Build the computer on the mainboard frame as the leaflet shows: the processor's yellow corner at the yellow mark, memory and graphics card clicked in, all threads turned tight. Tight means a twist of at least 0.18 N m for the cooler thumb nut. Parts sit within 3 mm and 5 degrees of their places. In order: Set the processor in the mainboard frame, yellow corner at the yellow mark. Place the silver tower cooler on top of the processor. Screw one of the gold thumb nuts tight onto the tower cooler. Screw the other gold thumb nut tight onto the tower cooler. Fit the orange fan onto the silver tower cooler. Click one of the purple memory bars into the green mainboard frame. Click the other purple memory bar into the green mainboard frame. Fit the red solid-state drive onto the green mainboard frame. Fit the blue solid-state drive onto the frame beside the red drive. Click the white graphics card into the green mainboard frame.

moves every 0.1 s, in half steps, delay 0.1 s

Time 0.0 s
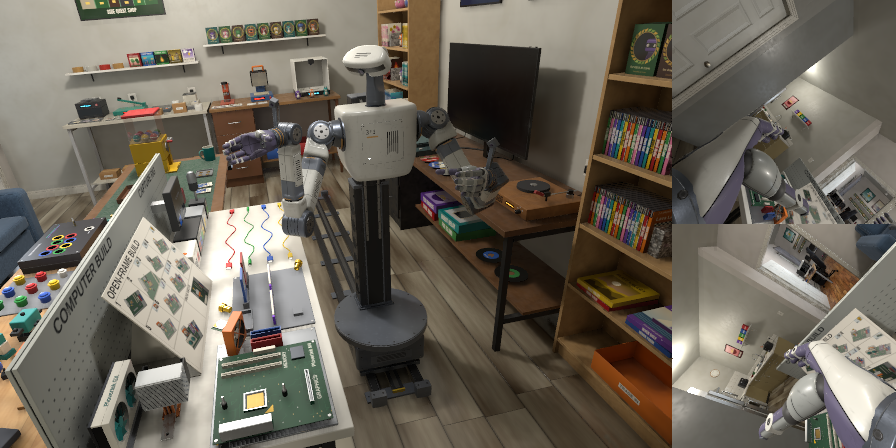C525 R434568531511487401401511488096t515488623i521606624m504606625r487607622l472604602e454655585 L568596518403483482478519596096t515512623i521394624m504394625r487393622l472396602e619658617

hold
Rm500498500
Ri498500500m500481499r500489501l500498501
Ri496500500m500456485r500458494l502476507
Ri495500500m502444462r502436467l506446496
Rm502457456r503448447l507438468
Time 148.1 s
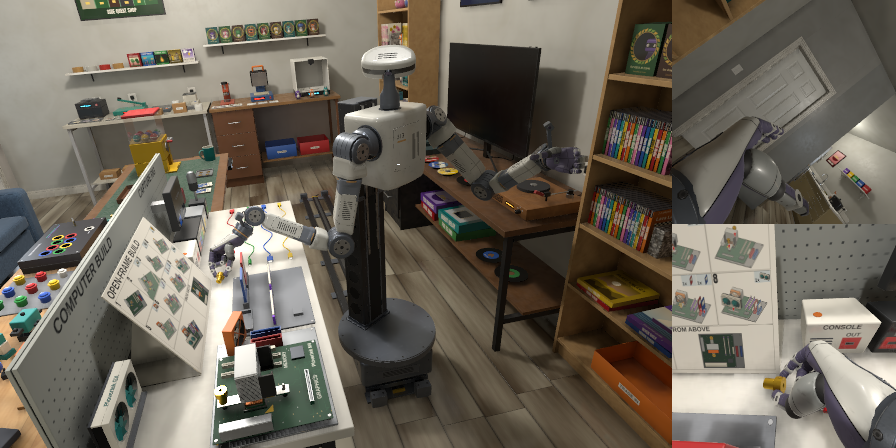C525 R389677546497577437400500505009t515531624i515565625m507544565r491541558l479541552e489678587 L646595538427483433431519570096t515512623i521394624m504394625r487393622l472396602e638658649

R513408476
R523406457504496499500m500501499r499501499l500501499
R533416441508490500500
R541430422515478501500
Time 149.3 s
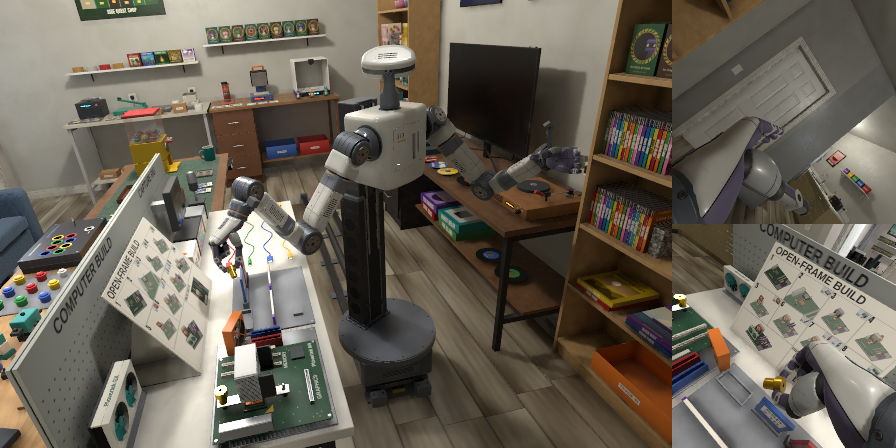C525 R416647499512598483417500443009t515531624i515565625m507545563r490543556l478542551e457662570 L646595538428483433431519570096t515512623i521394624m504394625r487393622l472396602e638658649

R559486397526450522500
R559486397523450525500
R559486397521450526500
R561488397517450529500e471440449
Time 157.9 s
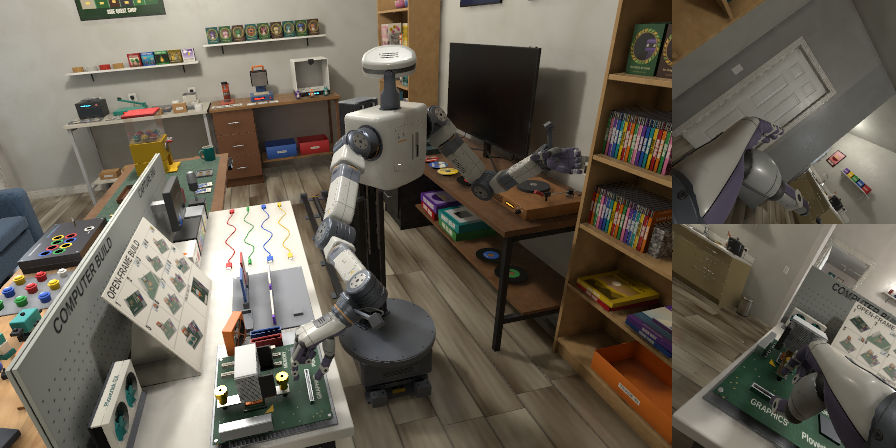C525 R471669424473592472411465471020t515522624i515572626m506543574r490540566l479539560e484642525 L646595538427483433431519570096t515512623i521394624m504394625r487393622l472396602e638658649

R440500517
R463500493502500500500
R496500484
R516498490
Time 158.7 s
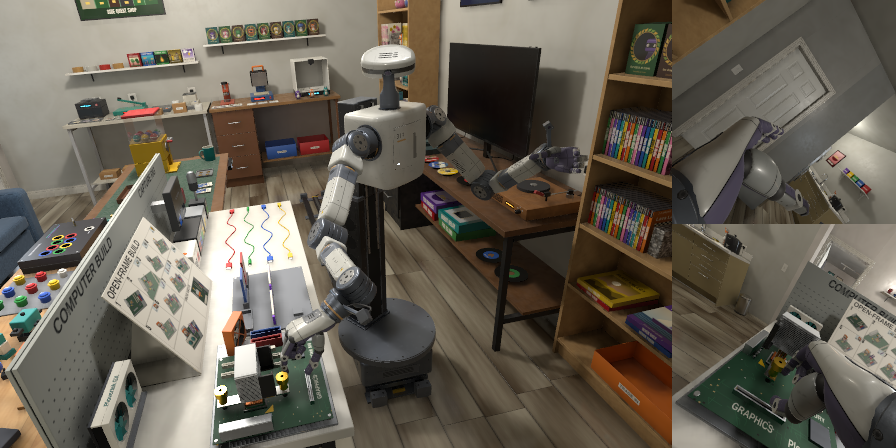C525 R467669424473593473410466472020t515522624i514571625m506543574r490540566l479539560e483641525 L646595538427483433431519570096t515512623i521394624m504394625r487393622l472396602e638658649

R509502469
R499502471i501501500
R490500478
R484498483i500502500
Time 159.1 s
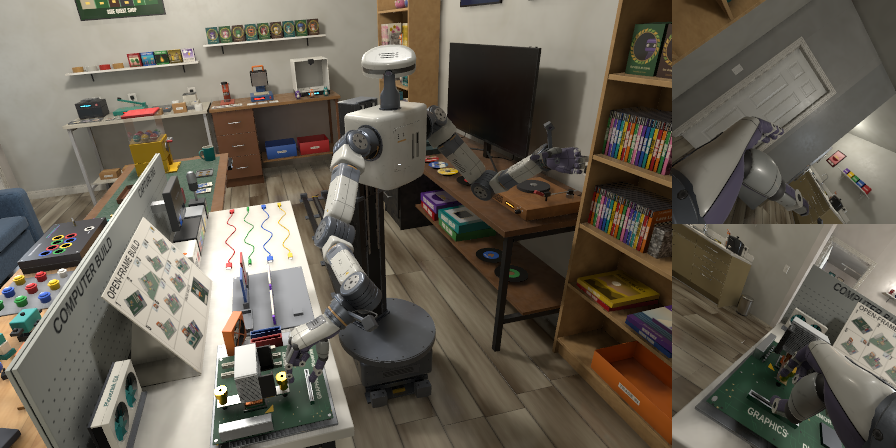C525 R468669418473593473410466471019t515522624i516568625m506543574r490540566l479539560e488637521 L646595538428483433431519570096t515512623i521394624m504394625r487393622l472396602e638658649

R494500485
R518502481i499504501
R533502502
R526500541i499501500e468540530
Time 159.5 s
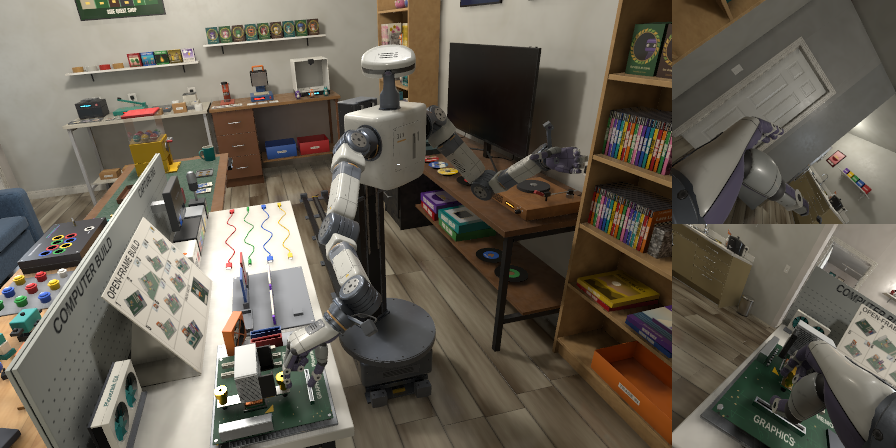C525 R469669415474593473410466471020t515522624i515572626m506544574r490540566l479539560e491634519 L646595538427483433431519570096t515512623i521394624m504394625r487393622l472396602e638658649

R509500572i500499500e434558551
R470498561
R440498533
R449500502
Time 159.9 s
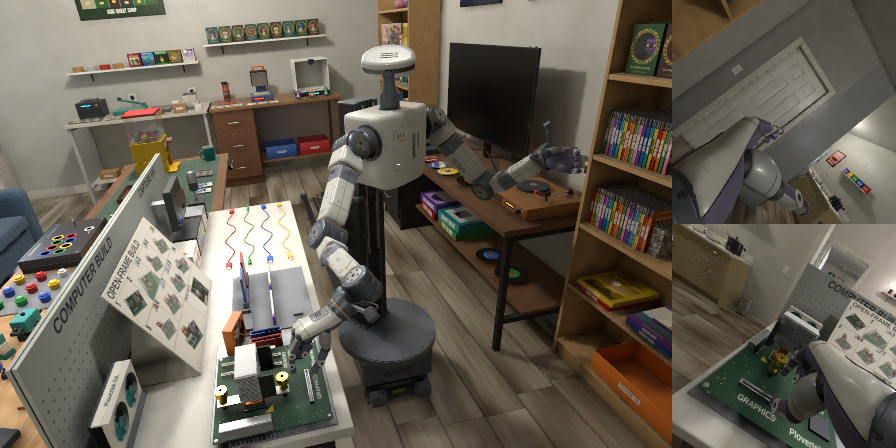C525 R465669426473592473411466471020t515522624i515571626m506543574r490540566l479539560e479642527 L646595538427483433431519570096t515512623i521394624m504394625r487393622l472396602e638658649

R480502486
R509502485
R521500493
R525498492
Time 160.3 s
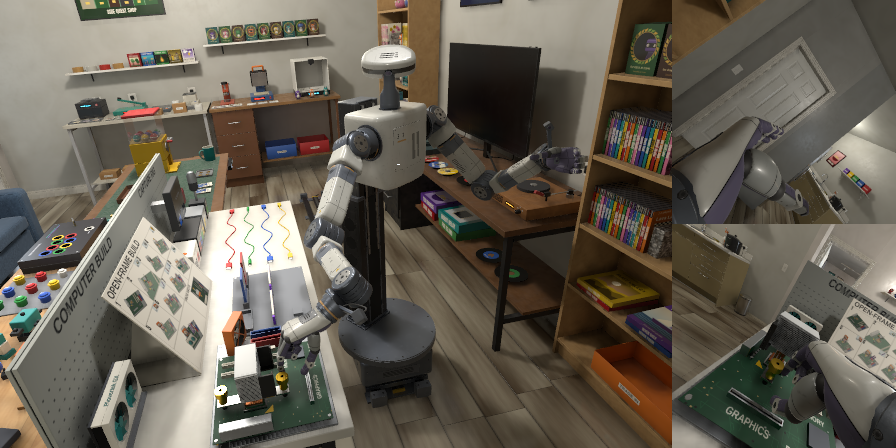C525 R464669425473593473410466471020t515522624i515572626m506543574r490540566l479539560e480641526 L646595538427483433431519570096t515512623i521394624m504394625r487393622l472396602e638658649

R523500484
R517502477
R512502472i501500500
R502502473
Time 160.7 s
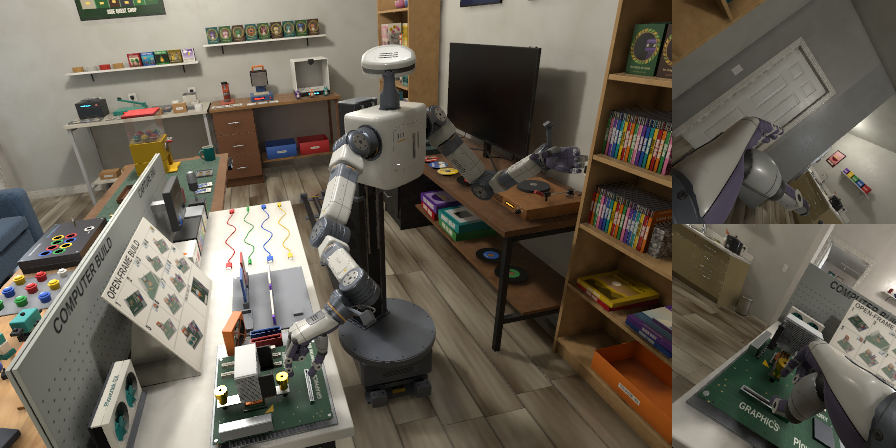C525 R468669421473593473410466471019t515522624i515569625m506543574r490540566l479539560e485639523 L646595538428483433431519570096t515512623i521394624m504394625r487393622l472396602e638658649

R494500475i500503500
R487500481
R486500483i500504500
R504500483i499505500
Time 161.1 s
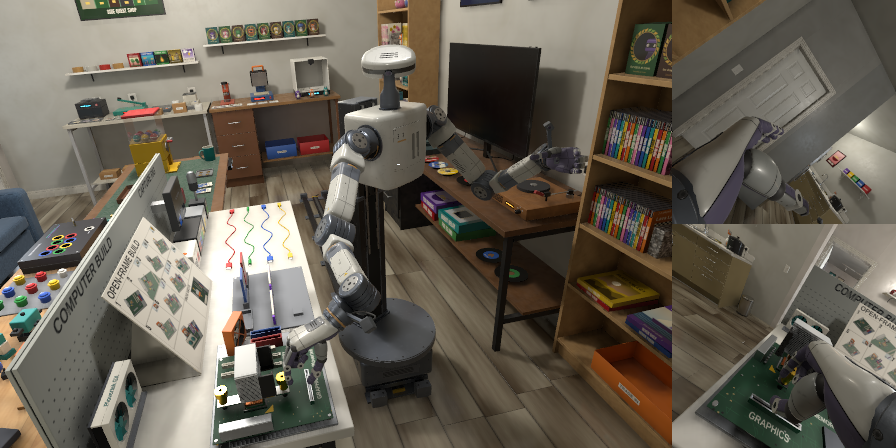C525 R467669417474593473410466471019t515522624i516568625m506543574r490540566l479539560e488636520 L646595538428483433431519570096t515512623i521394624m504394625r487393622l472396602e638658649

R526502488i499506500
R534502521i499502500
R521500561i500499500
R508500568
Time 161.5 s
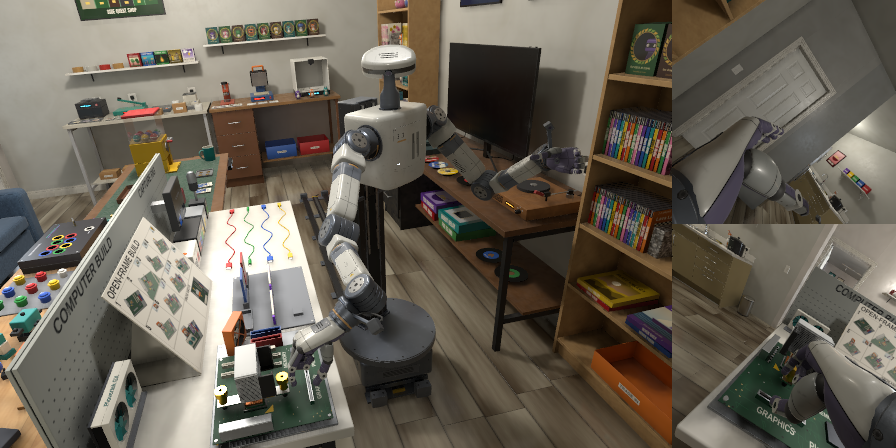C525 R472669420473592473411466471021t515522624i515573625m506543574r490540566l479539560e487639522 L646596538427483433431519570096t515512623i521394624m504394625r487393622l472396602e638658649

R500498541
hold
hold
hold
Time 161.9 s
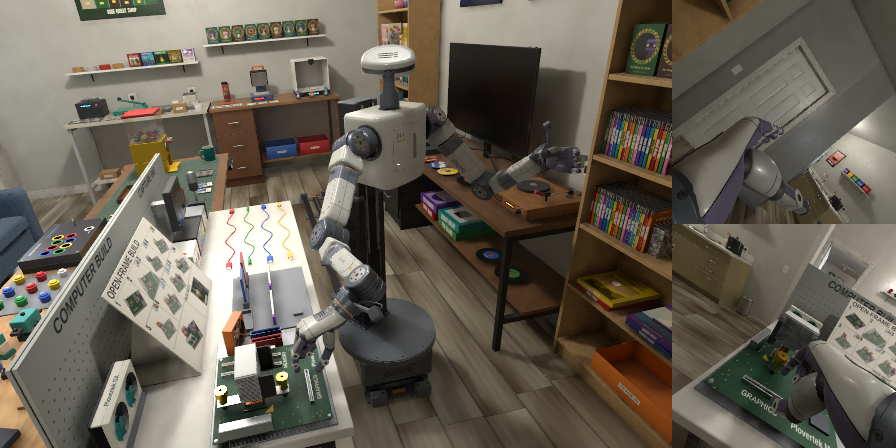C525 R472669425473592473411466471021t515522624i515572625m506543574r490540566l479539560e483643526 L646595538428483433431519570096t515512623i521394624m504394625r487393622l472396602e638658649

R466500504
R436500507
R444500497
R482500484
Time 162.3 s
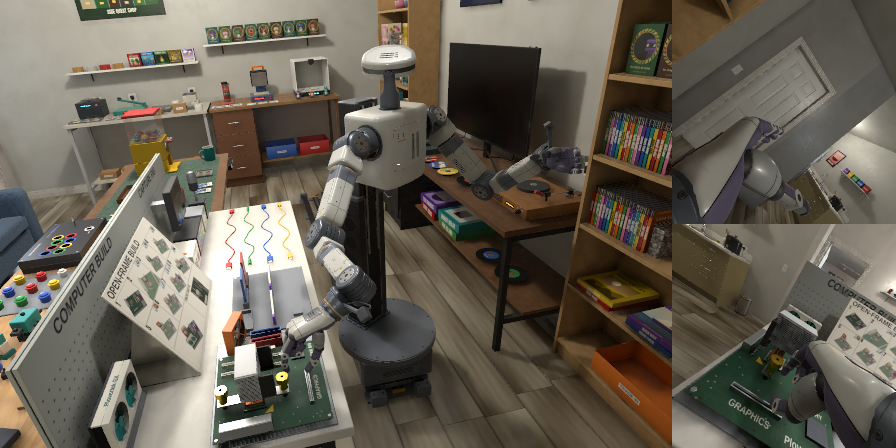C525 R464669426473593473410466471021t515522624i515572625m506543574r490540566l479539560e480643527 L646595538427483433431519570096t515512623i521394624m504394625r487393622l472396602e638658649

R516500480
R529500485
R530500478i501498500
R522498464i502495500
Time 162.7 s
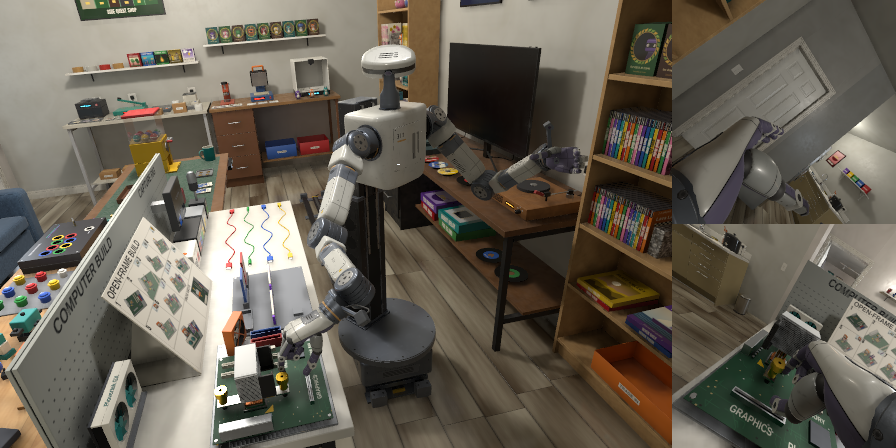C525 R465669424473593474410466472022t515522624i514576625m506543574r490540566l479539560e482641525 L646595538427483433431519570096t515512623i521394624m504394625r487393622l472396602e638658649

R509498454i502494500
R505500445i502494500
R522500439i503494500
R547502441i503491499
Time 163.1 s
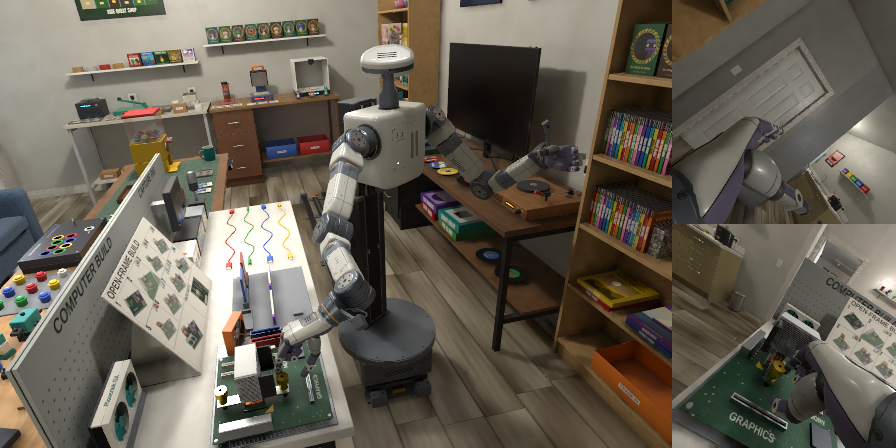C525 R463669421472593475409466476026t515522624i512583626m506543574r490540566l479539560e487637521 L645594540427482434431520570096t515512623i521394624m504394625r487393622l472396602e638658649

R555504499i504478499
R532494562i501491499e447556544
R488492577i499501500
R444500549i499505500
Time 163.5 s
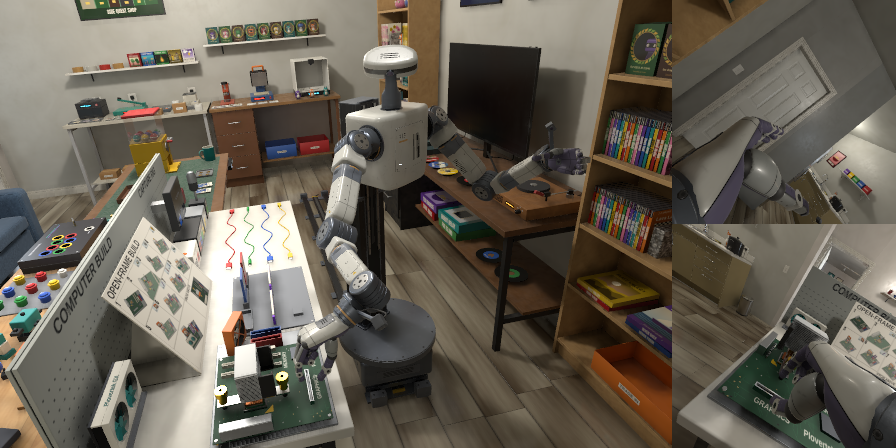C525 R471668424473592473411465471018t515522624i516567625m506543574r490540566l479539560e484641525 L647595539428482433431519570096t515512623i521394624m504394625r487393622l472396602e638658649

R439504511
R468504485
R504500481
R521496487
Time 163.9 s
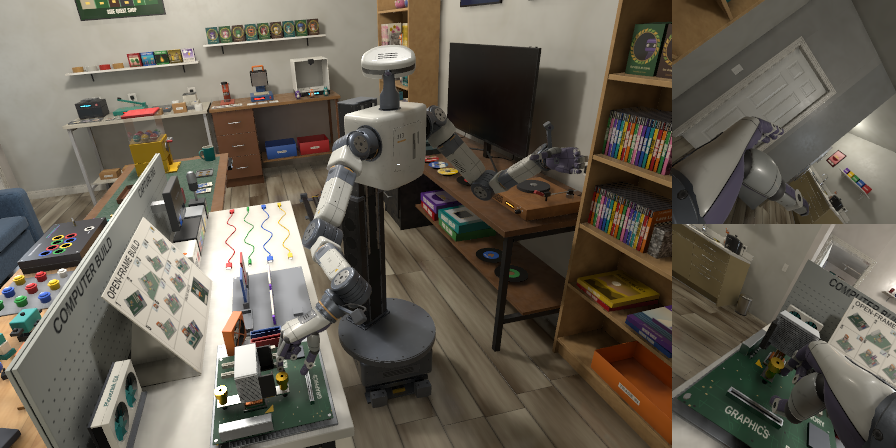C525 R463669424473593473410466471020t515522624i515571625m506544574r490540566l479539560e479641526 L646595538428483433431519570096t515512623i521394624m504394625r487393622l472396602e638658649

R529498483
R526498471
R515498459
R493502456i501503501
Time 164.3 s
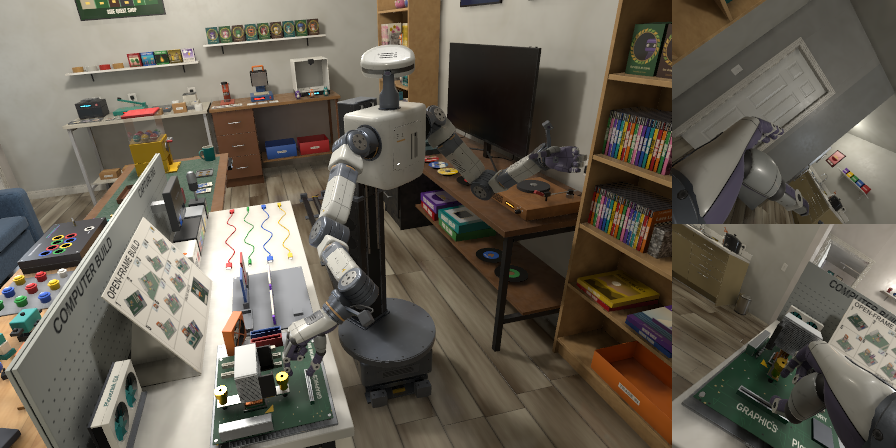C525 R467669422474593473410466472019t515522624i515568624m506543574r490540566l479539560e484640524 L646595539428483433431519570096t515512623i521394624m504394625r487393622l472396602e638658649

R492504467i500504501
R512502474i500505502
R531500501i499505501
R530498540i499501500
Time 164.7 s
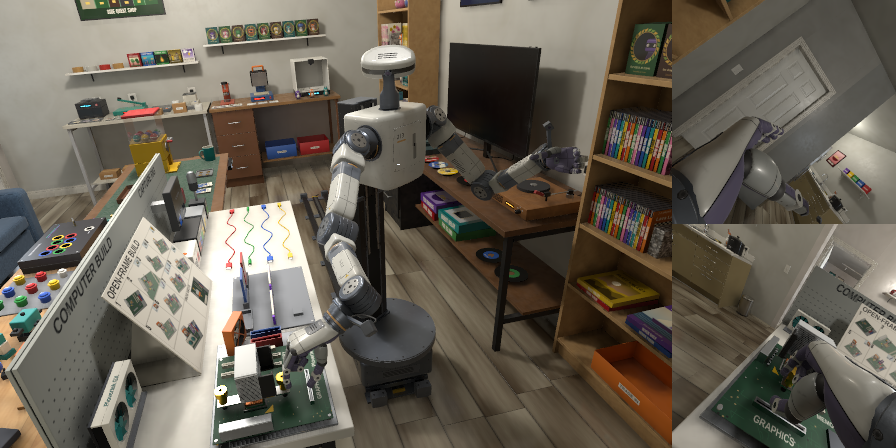C525 R470669416474593473410466471021t515522624i516573626m506543574r490540566l479539560e491634519 L646595538427483433431519570096t515512623i521394624m504394625r487393622l472396602e638658649

R511500569i499499499
R469500559
R438500532i500499500
R449500500
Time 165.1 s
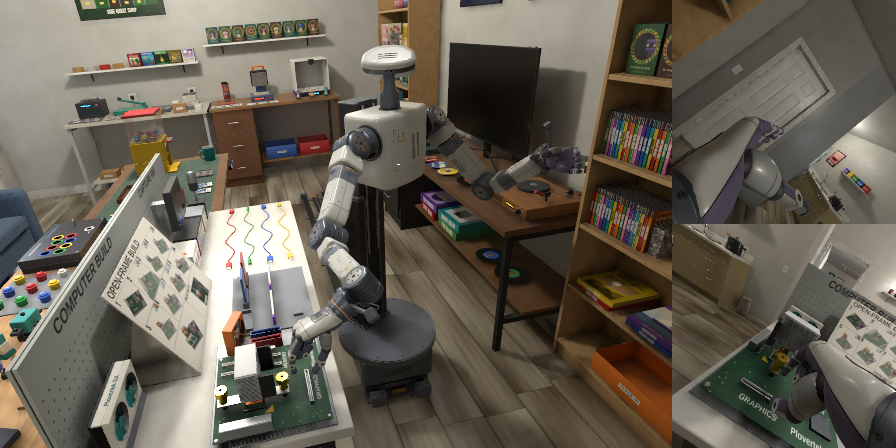C525 R465669426473592473411466471021t515522624i515572625m506543574r490540566l479539560e479642527 L646595538427483433431519570096t515512623i521394624m504394625r487393622l472396602e638658649

R481500482
R514500482
R528500487
R530500478
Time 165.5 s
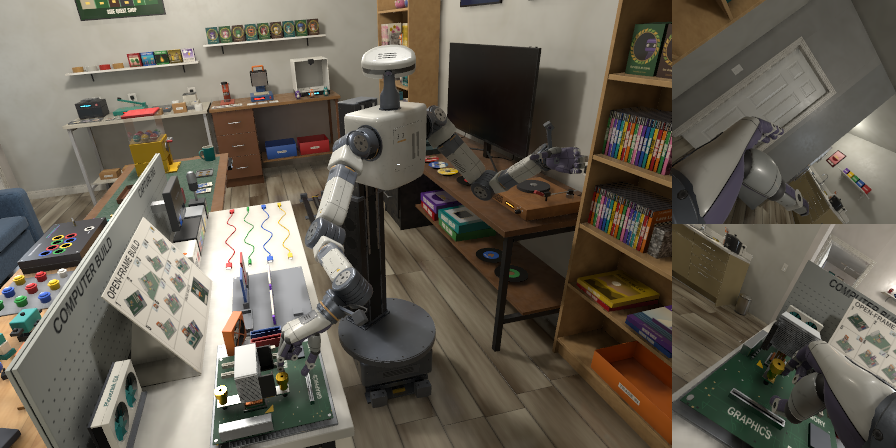C525 R465669424473593474410466472021t515522624i514574626m506543574r490540566l479539560e481641525 L646595538427483433431519570096t515512623i521394624m504394625r487393622l472396602e638658649

R522498464
R507498453i502496499
R501500446i502496499
R520500438i502497499
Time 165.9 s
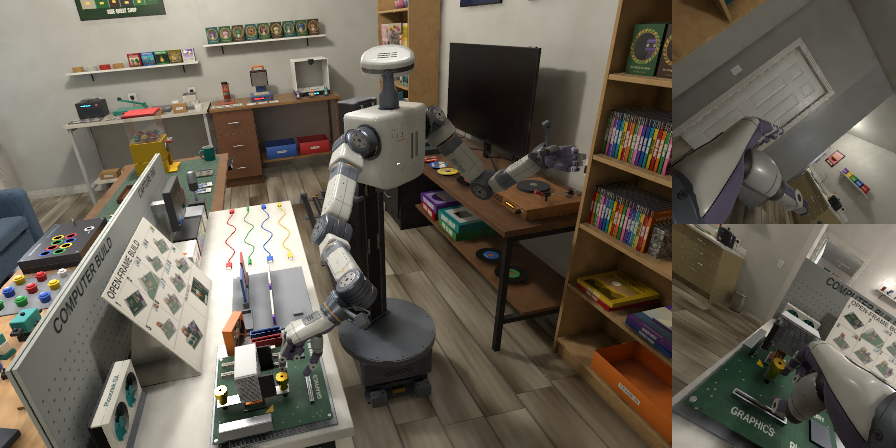C525 R464669424472593477409466476020t515522624i514570625m506543574r490540566l479539560e486637522 L645594540427482434431520570096t515512623i521394624m504394625r487393622l472396602e638658649

R501516487502500500500i502500500 B500500500
R503514489i503498500
hold
Ri503496500
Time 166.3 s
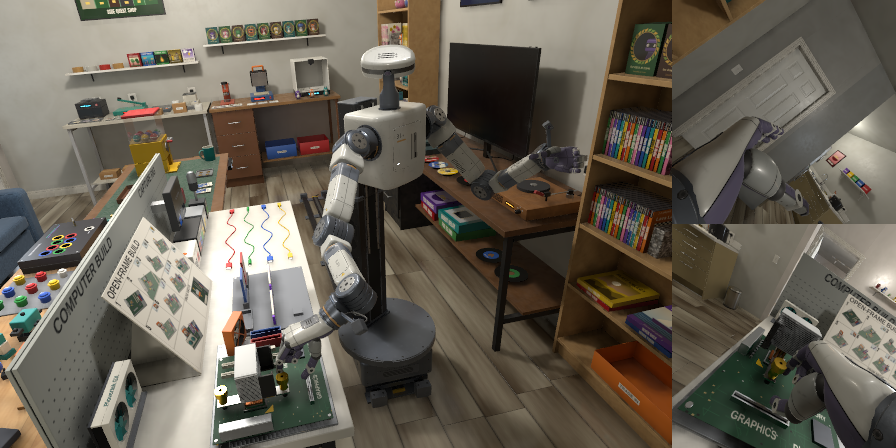C525 R463670423471593479408466479022t515522624i514575625m506543574r490540566l479539560e487637521 L646595538427483433431519570096t515512623i521394624m504394625r487393622l472396602e638658649

hold
R505504488i503493500
R506504490i504493500
R507504494
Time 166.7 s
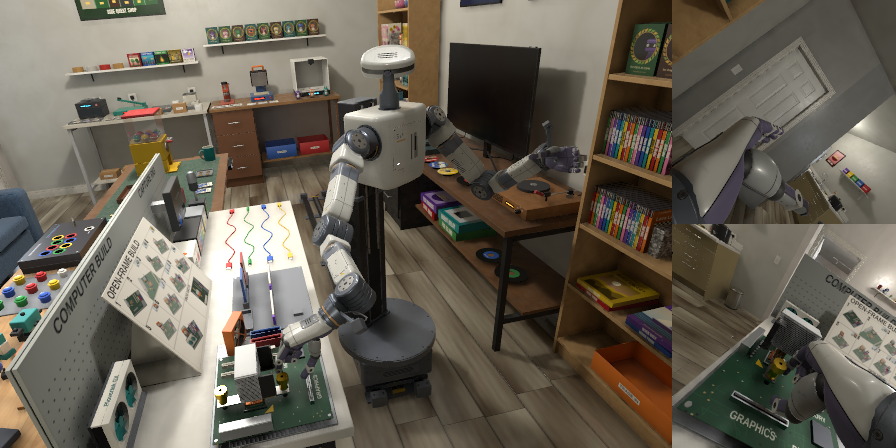C525 R463670423471593478408466478022t515522624i514574625m506543574r490540566l479539560e486637522 L646595539427483433431519570096t515512623i521394624m504394625r487393622l472396602e638658649

R505504495i504493500
R503504495
R503504495i503492499
R503504497
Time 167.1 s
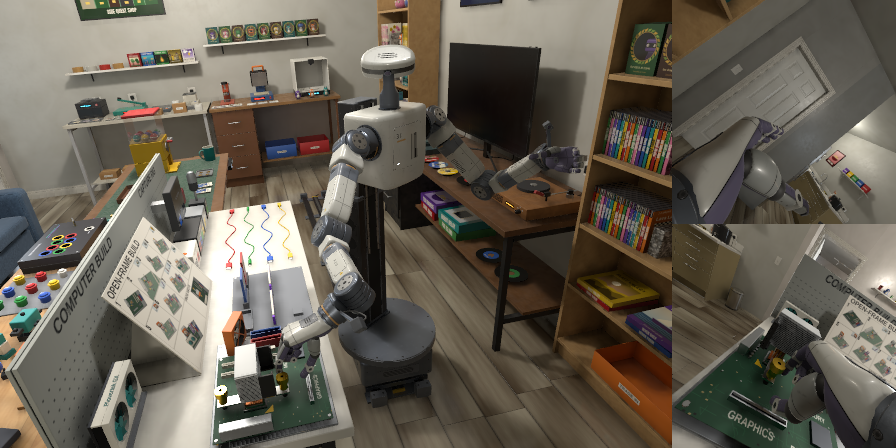C525 R463670424471593478409466477021t515522624i516572626m506543574r490540566l479539560e485638523 L646595538427483433431519570096t515512623i521394624m504394625r487393622l472396602e638658649

R504502499
R504502499
R504502499
R502496500i501496500
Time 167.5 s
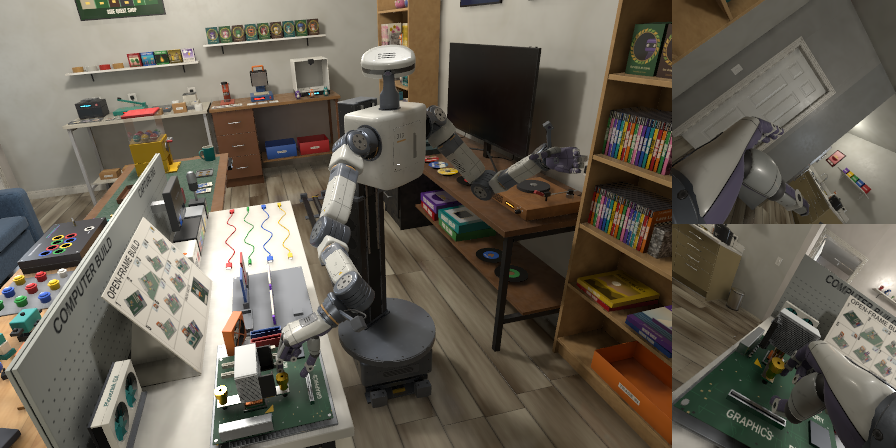C525 R463670424471593477409466476020t515522624i517570625m506543574r490540566l479539560e484639523 L646595538427483433431519570096t515512623i521394624m504394625r487393622l472396602e638658649

R501484498i500497500
R501474498
R503466497i499499500
R501470498i500501500
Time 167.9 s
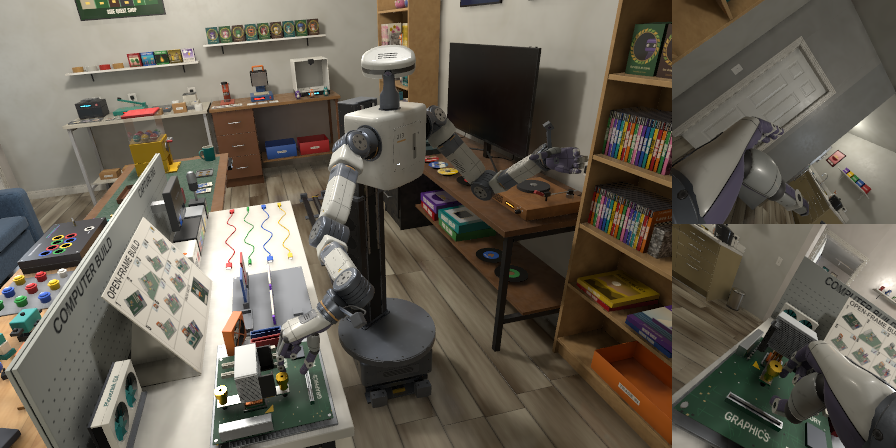C525 R463666424472593478409467476018t515522624i516567625m506543574r490540566l479539560e483638523 L646595538427483433431519570096t515512623i521394624m504394625r487393622l472396602e638658649

R500482498i499502500
R500496500i499504500
hold
hold
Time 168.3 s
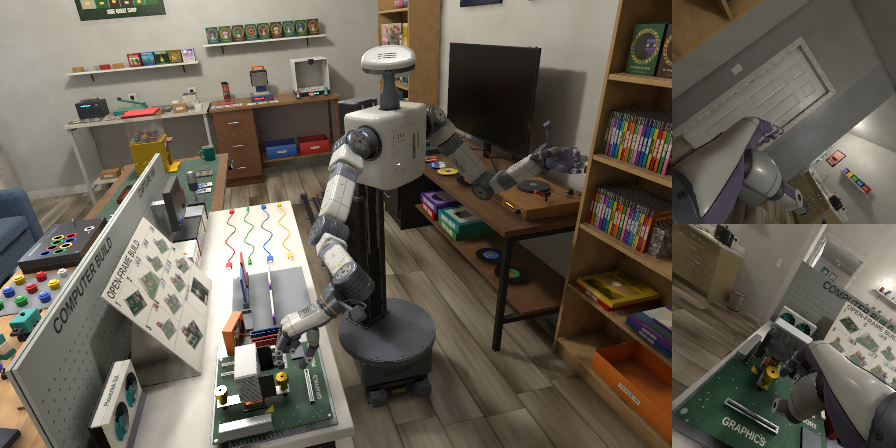C525 R463664424472593477409467476020t515522624i515570625m506544574r490540566l479539560e483637523 L646595538427483433431519570096t515512623i521394624m504394625r487393622l472396602e638658649

R501484506498498500500
R504472509498494500500
R504490517496490501500
R505524521498490499500
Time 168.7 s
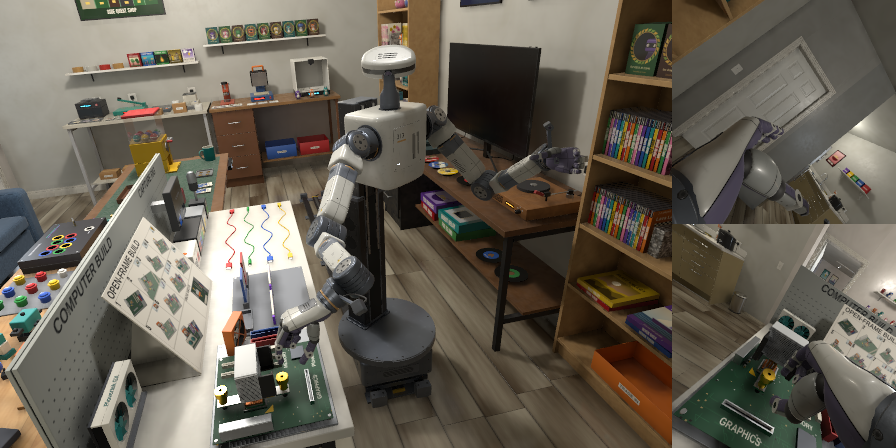C525 R464661426472593475410466473020t515522624i515571625m506544574r490540566l479539560e480639525 L646595538427483433431519570096t515512623i521394624m504394625r487393622l472396602e638658649

R504542516498492499500
R503540503
R502526500
hold
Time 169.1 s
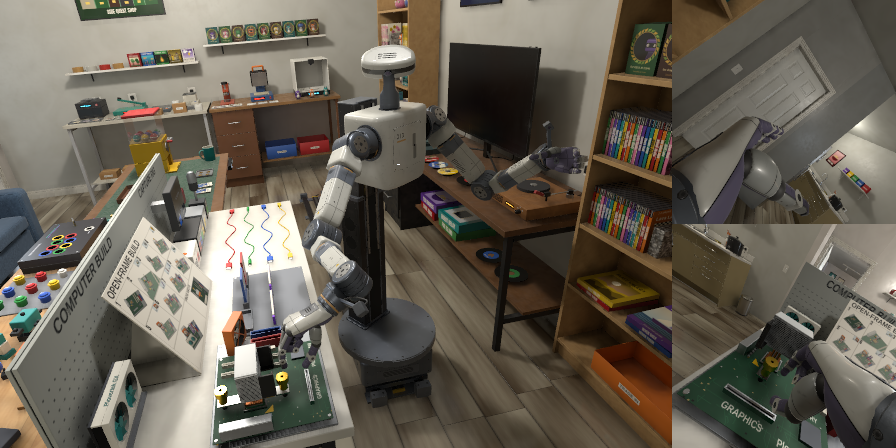C525 R464668427474593473411466470020t515522624i515571625m506544574r490540566l479539560e478643528 L646595538427483433431519570096t515512623i521394624m504394625r487393622l472396602e638658649

hold
hold
hold
R495504497
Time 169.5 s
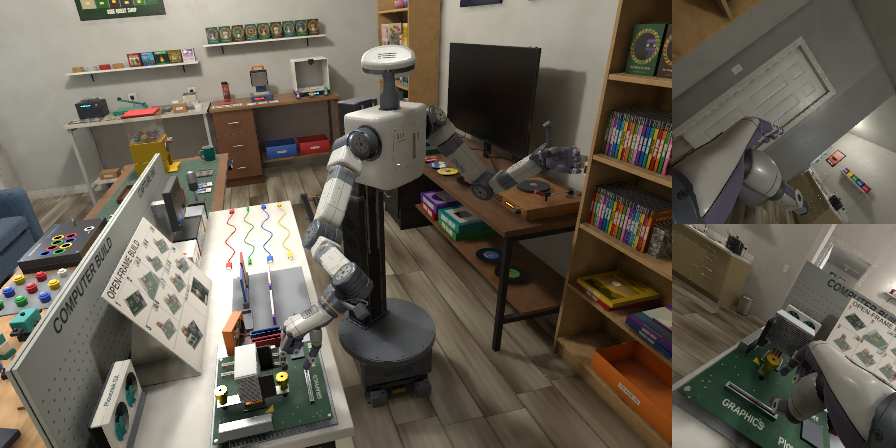C525 R464668428474593473411466470020t515522624i515571625m506544574r490540566l479539560e478643528 L646595538427483433431519570096t515512623i521394624m504394625r487393622l472396602e638658649

R490506492
R490504484
R499500478
R516498480
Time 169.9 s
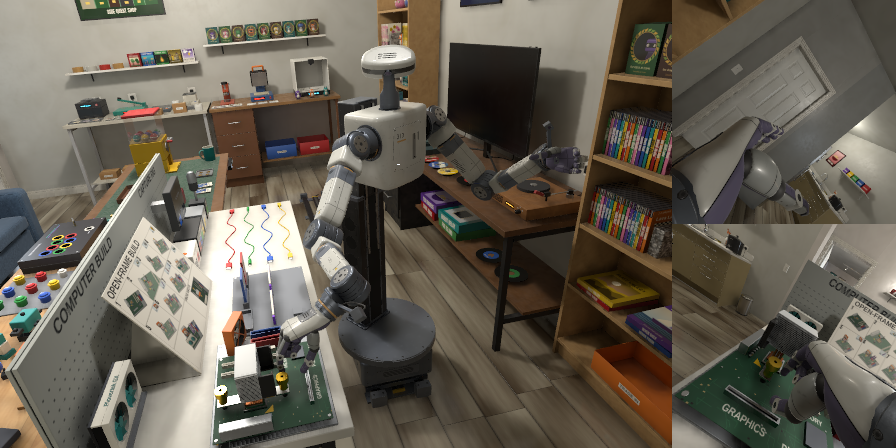C525 R463669425474593473411466470020t515522624i515571625m506544574r490540566l479539560e479642527 L646595538427483433431519570096t515512623i521394624m504394625r487393622l472396602e638658649

R527500485
R530500478
R523498466
R511498454i502495500
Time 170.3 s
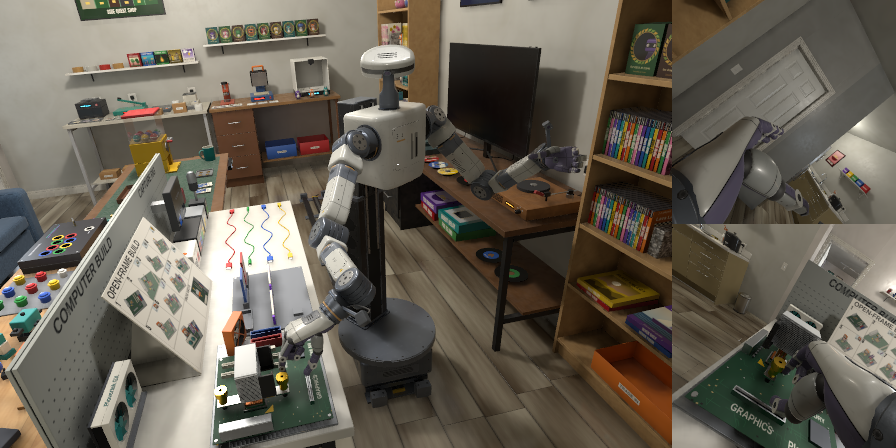C525 R465669424473593475410466473022t515522624i513575626m506544574r490540566l479539560e485640524 L645595539427483434431520570096t515512623i521394624m504394625r487393622l472396602e638658649

R505498445i502494500
R522500439
R547500441i503493499
R557504496i504479498
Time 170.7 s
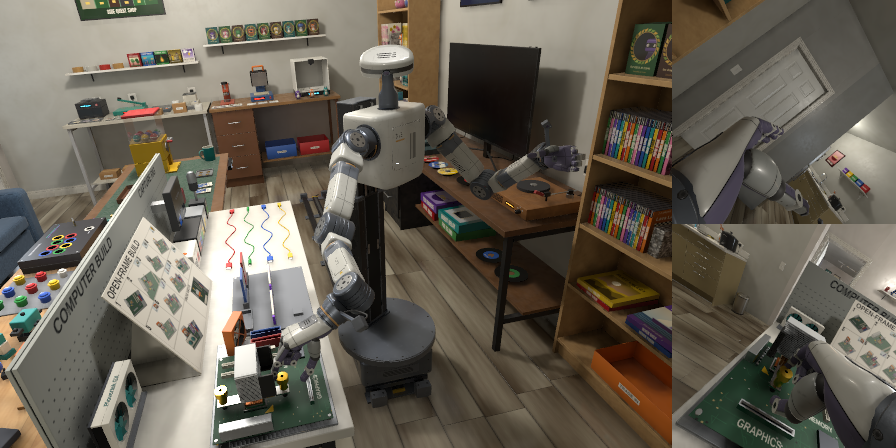C525 R467670415474593474410467472024t515522624i515578626m506543574r490540566l479539560e491634519 L645595538427483433431519570096t515512623i521394624m504394625r487393622l472396602e638658649

R533496560i502489498
R488492577i499500500e425556553
R444498549i499504501
R437504511
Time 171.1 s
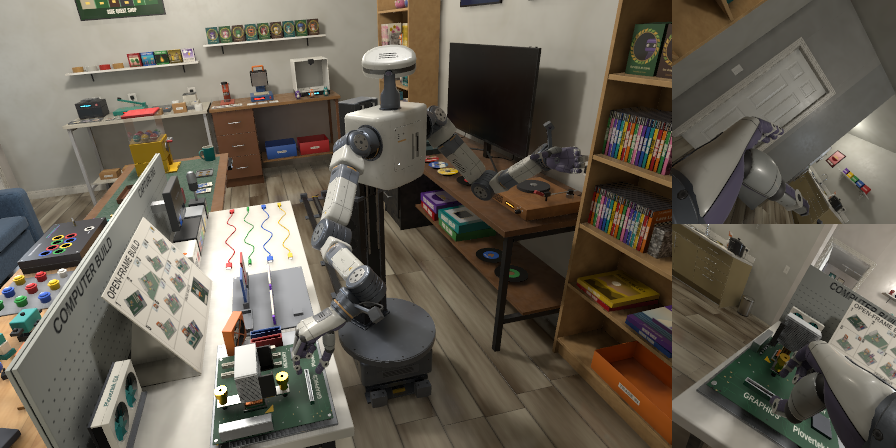C525 R470668426474592472411466470019t515522624i516568625m506543574r490540566l479539560e484642525 L646595539427483433431519570096t515512623i521394624m504394625r487393622l472396602e638658649

R468504485
R502500481
R523498486
R529498483
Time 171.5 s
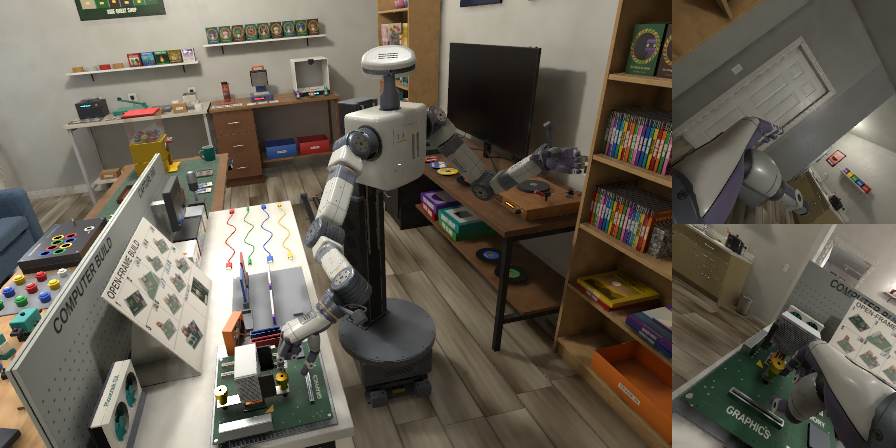C525 R464669424474593473411466471020t515522624i514572625m506544574r490540566l479539560e481641526 L646595538427483434431519570096t515512623i521394624m504394625r487393622l472396602e638658649

R525498469
R513500460
R491502463i500504501
R491502471i500505501
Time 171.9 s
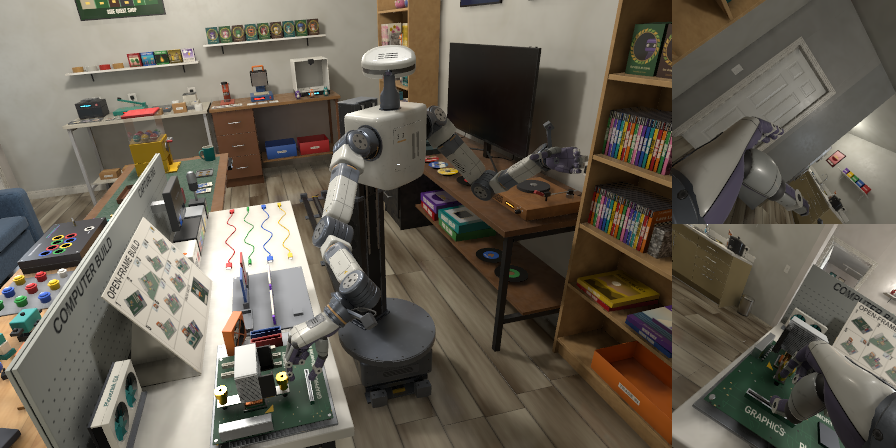C525 R467669418474593473411466470018t515522624i516568625m506543574r490540566l479539560e487637521 L646596538427483433431519570096t515512623i521394624m504394625r487393622l472396602e638658649

R513500476i500506501
R531500499
R530500540i499501500
R509500570i499499499
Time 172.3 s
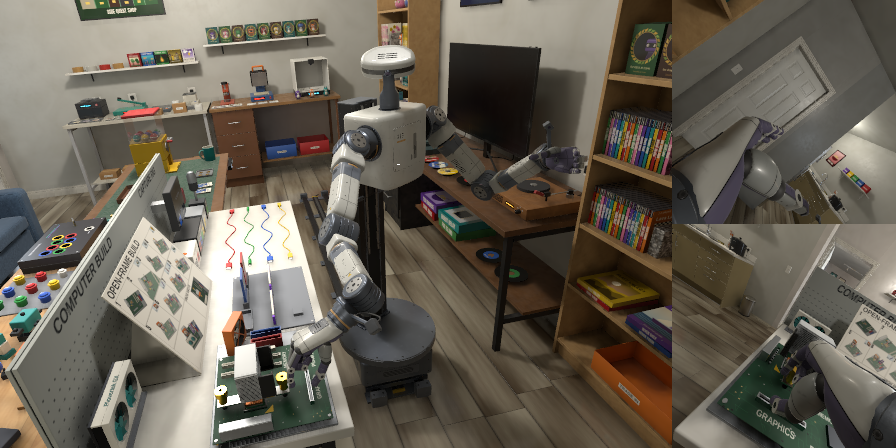C525 R471669418474593473411466470021t515522624i515573626m506544574r490540566l479539560e489638521 L646596538427483433431519570096t515512623i521394624m504394625r487393622l472396602e638658649

R470500561
R437498530i500499500
R448500498
R483502481
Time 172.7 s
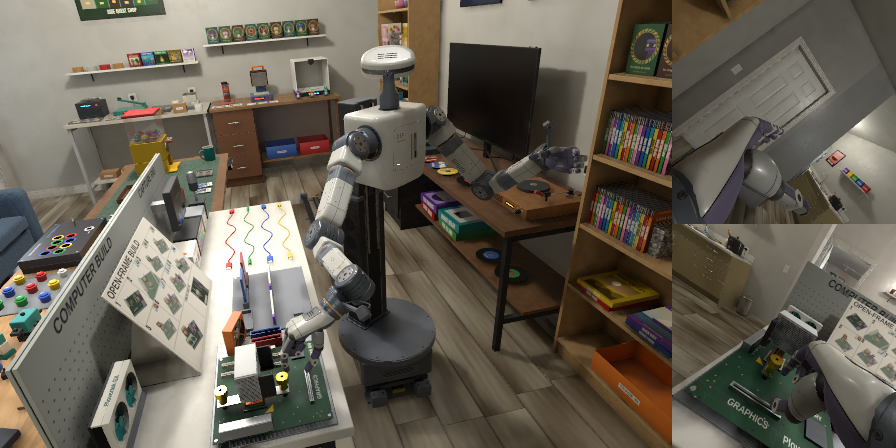C525 R464669426474593473411466470021t515522624i515572625m506543574r490540566l479539560e479643528 L645595538427483434431519570096t515512623i521394624m504394625r487393622l472396602e638658649

R514500480i500499500
R528498487
R528498479
R522498464
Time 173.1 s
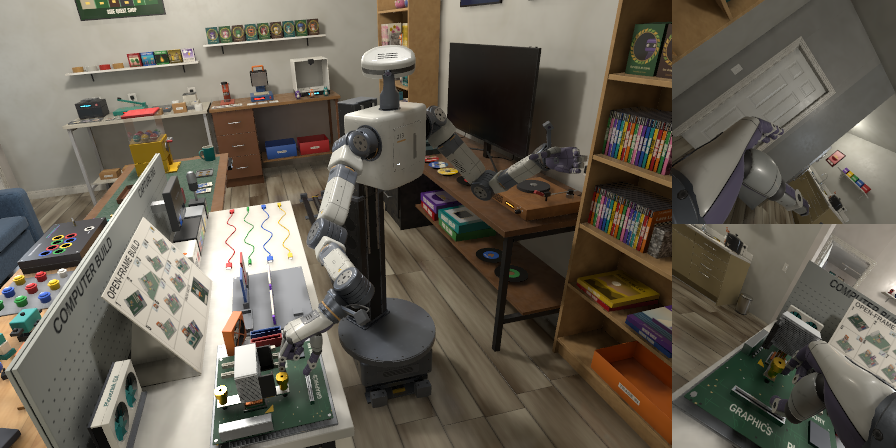C525 R465669424473593474410466472022t515522624i514574626m506543574r490540566l479539560e483641525 L645595539427483434431519570096t515512623i521394624m504394625r487393622l472396602e638658649

R509498454i502496499
R505500445i502496499
R522500439i502496499
R547500439i503496500
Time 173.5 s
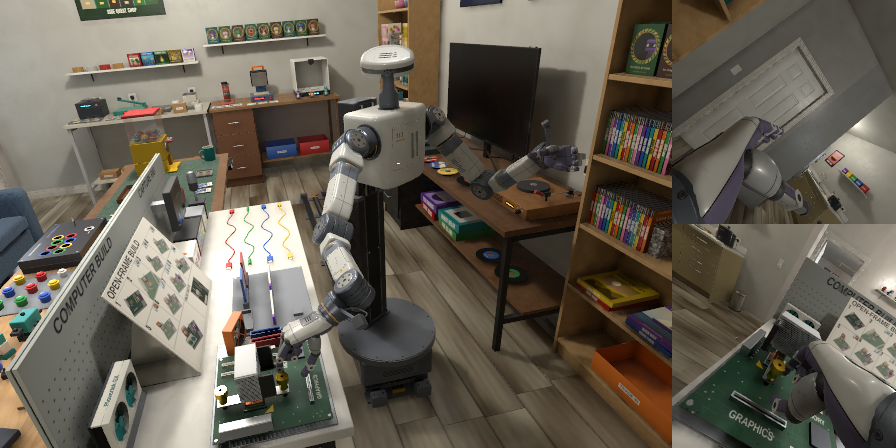C525 R463669421472593475409466475027t515522624i512585626m506543574r490540566l479539560e488636521 L645594540427483434431520570096t515512623i521394624m504394625r487393622l472396602e638658649

R556504484i504482499
R540500556i503481498
R492490578i499498500e425554553
R444494551i499503501
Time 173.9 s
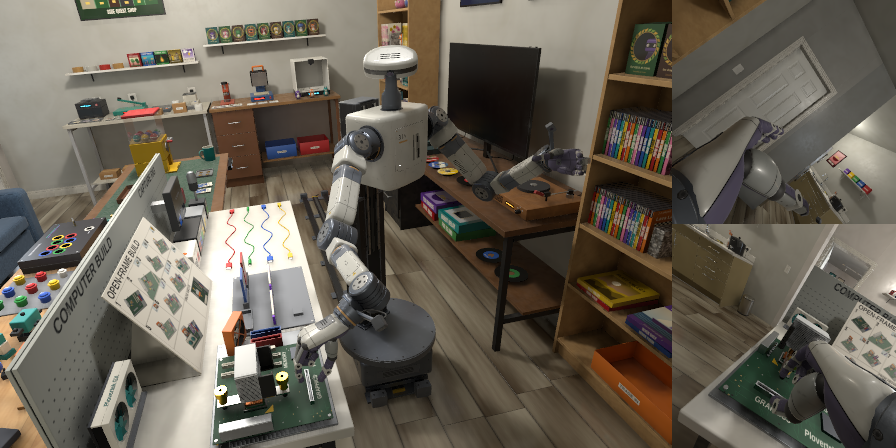C525 R472669424474592473411466470018t515522624i517566624m506543574r490540566l479539560e484642525 L647595539428482433431519570096t515512623i521394624m504394625r487393622l472396602e638658649

R435502512
R465506484
R503502479
R523496486
